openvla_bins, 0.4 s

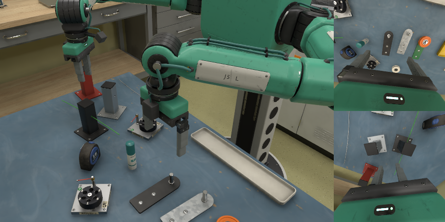R -271 -120 969, 1 81 58, -26 57 -78, 37. L -6 61 690, 1 81 59, 63 45 -63, 110. Camera 648, -1 -81 -59

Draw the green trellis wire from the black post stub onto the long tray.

109 154 118 129 174 161 85 128 128 128 128 128 128 255
